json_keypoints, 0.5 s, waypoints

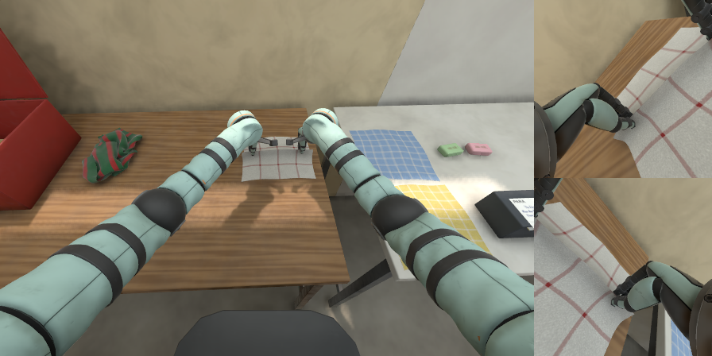R 680 -121 834, 0 0 -100, 100 5 0, 0, tips 12 29 105, 18 40 105, 3 40 106. L 672 49 835, 1 0 -100, -100 -5 -1, 0, tips 12 -29 106, 18 -39 105, 4 -40 106. Base. Head 0 46. Camera 133 0 1374, 61 0 -79, 0 -100 0
{"right": {"points": [680.1, -121.3, 954.1, 670.4, -121.8, 834.0, 690.4, -120.8, 834.1], "thumb": [12.0, 29.3, 105.0], "index": [18.0, 40.3, 104.9], "middle": [2.9, 39.6, 105.9]}, "left": {"points": [670.9, 48.6, 954.7, 661.6, 48.5, 834.7, 681.5, 49.5, 834.8], "thumb": [12.1, -29.2, 105.8], "index": [17.7, -39.3, 104.6], "middle": [3.6, -39.7, 106.2]}, "base": [0.0, 0.0, 0.000], "head": [0.000, 0.799]}

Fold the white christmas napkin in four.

{"right": {"points": [681.3, -122.2, 995.0, 671.5, -122.7, 875.0, 691.5, -121.7, 875.0], "thumb": [16.3, 58.9, 91.1], "index": [15.2, 22.5, 95.6], "middle": [4.5, 29.3, 100.1]}, "left": {"points": [673.2, 49.5, 995.9, 662.7, 49.3, 876.0, 682.7, 50.4, 875.9], "thumb": [16.2, -61.8, 90.9], "index": [15.0, -21.3, 95.0], "middle": [4.4, -28.8, 99.9]}, "base": [0.1, -0.2, 0.000]}
